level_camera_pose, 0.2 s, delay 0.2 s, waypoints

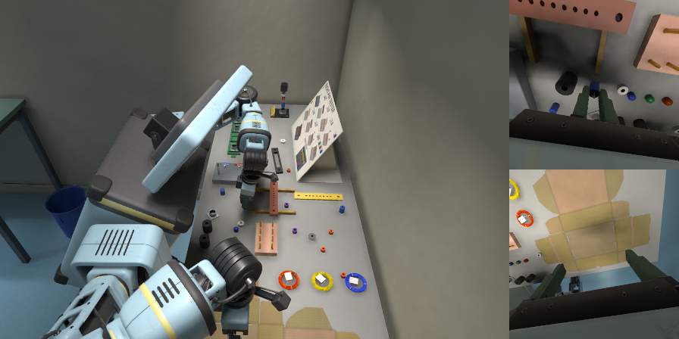R -34 706 332, 0 100 0, -4 0 -100, 110. L -37 929 893, -17 99 2, -13 0 -99, 18. Base. Camera 983, 0 65 76, 100 0 0
R491676333500600500496500400110 L491732473483599502487500401018 B500500500

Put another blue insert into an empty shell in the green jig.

L493727477483599502487500401015
